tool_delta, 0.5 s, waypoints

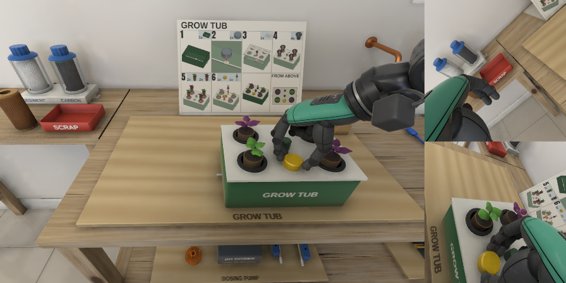R 156 266 280, 0 100 0, -76 1 65, 30, tips 15 22 124, 24 67 126, 6 68 126, -10 41 61, -21 40 56. L -415 156 245, -1 100 0, -7 0 -100, 68, tips 15 -5 124, 24 -88 126, 6 -88 125, -10 -40 66, -22 -39 59. Base. Head -6 29. Camera 389, 1 64 77, 100 -2 0

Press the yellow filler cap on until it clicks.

R500500504500500500505t500497500i500502500m500503500r500500500l500500500 L500500500500500500499t500500500i500500500m500501500r500500500l500500500 B500500500
